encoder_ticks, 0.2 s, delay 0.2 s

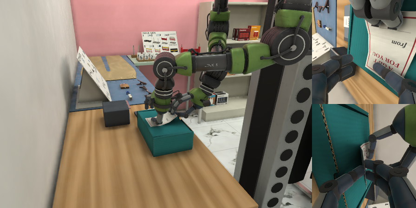R joints -63 -17 92 -24 -62 67, 366 16 103, 91 9 -41, 41 3 91, 0, tips 0 -6 144, 12 6 146, -12 7 146. L joints -17 -1 87 4 -83 -63, 453 7 106, 13 -69 -71, -12 70 -70, 36, tips 0 25 145, 12 -28 147, -12 -28 146. Torso joints 833. Base. Camera 610 748 464, -21 -90 -39, -97 23 0
1330,1852,3095,1772,1342,2807,0,0,-6,144,12,6,146,-12,7,146,1853,2032,3036,2094,1106,1334,36,0,25,145,12,-28,147,-12,-28,146,833,0,0,2048

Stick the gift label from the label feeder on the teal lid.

1332,1852,3096,1773,1341,2805,0,0,2,141,12,-7,140,-12,-5,140,1831,1982,3081,2096,1109,1354,47,0,36,147,12,-28,147,-12,-28,146,833,0,0,2048
